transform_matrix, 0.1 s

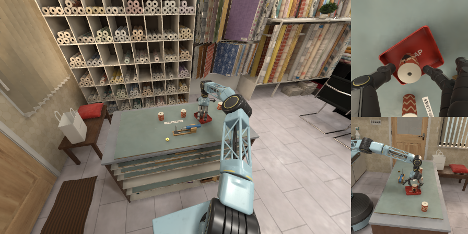R 906 -329 915, -3 2 -100, -90 42 4, 67, tips 0 -46 176, 30 112 167, 0 44 178, -30 113 167. Base. Camera 22 180 1692, 74 -21 -64, -27 -96 0
matrix: -0.424 -0.905 -0.032 0.906 -0.906 0.424 0.016 -0.329 -0.001 0.035 -0.999 0.915; gripper: 0.067; thumb: 0.000 -0.046 0.176; index: 0.030 0.112 0.167; middle: 0.000 0.044 0.178; ring: -0.030 0.113 0.167
base: 0.000 0.000 0.000

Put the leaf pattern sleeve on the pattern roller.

matrix: -0.440 -0.897 -0.030 0.906 -0.898 0.440 0.020 -0.329 -0.005 0.036 -0.999 0.922; gripper: 0.068; thumb: 0.000 -0.047 0.176; index: 0.030 0.123 0.158; middle: 0.000 0.045 0.178; ring: -0.030 0.119 0.162
